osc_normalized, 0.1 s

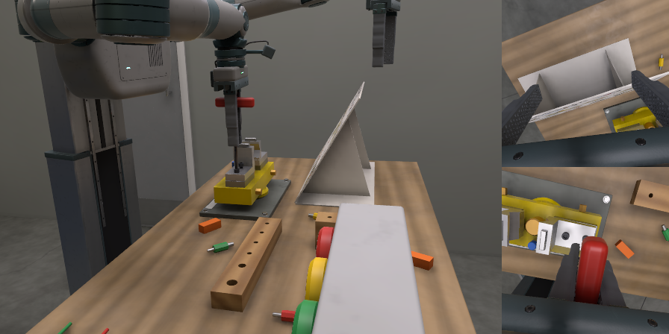R 433 -67 180, 0 0 -100, 26 -97 0, 17. L 706 219 339, 0 0 -100, 0 -100 0, 128. Base. Camera 915 -899 387, -45 85 -27, 89 46 -4

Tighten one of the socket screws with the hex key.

[0.001, 0.000, -0.006, -0.007, -0.012, -0.270, 1.00, 0.000, 0.000, 0.000, 0.000, 0.000, 0.000, -1.00, 0.000, 0.000, 0.000]
